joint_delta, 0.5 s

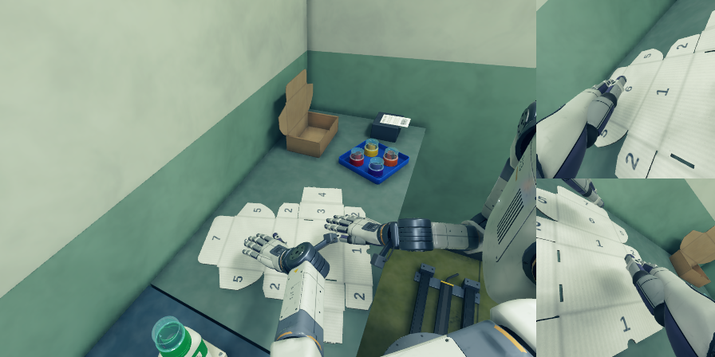R joints -2 3 -50 124 -43 -97 55, 390 -42 830, 17 -6 -98, 93 -33 18, 29, tips 56 104 74, 27 142 99, 4 153 102, -18 145 98, -40 121 87. L joints 72 42 -104 107 19 -47 77, 562 100 830, 17 -7 -98, -92 35 -18, 29, tips 55 -104 74, 27 -143 97, 5 -153 102, -17 -145 98, -40 -123 85. Torso joints 701. Base. Camera 283 508 1564, 43 -64 -64, -87 -49 -9

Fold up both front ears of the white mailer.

R501497503503505495495499t500500500i500502497m500500500r500499501l499502496 L504501500500507501496501t517520512i496510510m499526515r500511508l500504504 B500500500
